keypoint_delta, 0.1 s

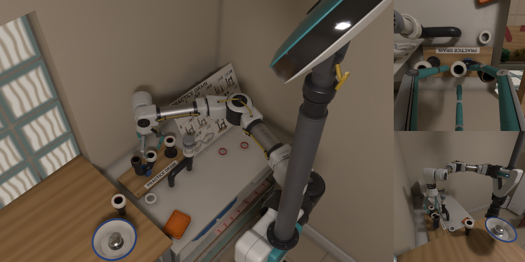R -205 1353 1012, 1 100 0, -96 0 -28, 62, tips 0 -37 199, 32 18 200, -32 18 200. Base. Camera 1522, 0 77 64, 100 0 0

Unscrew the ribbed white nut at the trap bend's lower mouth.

R501514503494501497500500507t500500500i500500500m500500500 B500500500
